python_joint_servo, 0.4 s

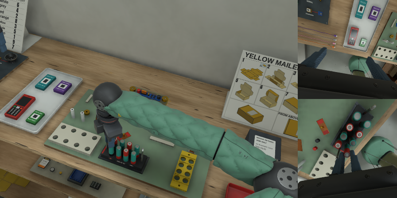R joints 101 33 -92 114 -80 90 -56, 661 -17 910, 0 0 -100, -69 -73 1, 16. L joints 104 62 -75 94 99 -115 35, 749 477 1112, 0 0 -100, 0 -100 0, 110. Torso joints 480. Camera 122 -286 1689, 70 19 -69, 33 -94 7
right.servo_j([1.768, 0.575, -1.610, 1.990, -1.399, 1.566, -0.972])
right.gripper.move(0.016)
left.servo_j([1.807, 1.075, -1.316, 1.636, 1.722, -2.016, 0.611])
left.gripper.move(0.110)
torso.move(0.480)

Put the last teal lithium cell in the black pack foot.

right.servo_j([1.773, 0.577, -1.622, 1.991, -1.401, 1.555, -0.974])
right.gripper.move(0.000)
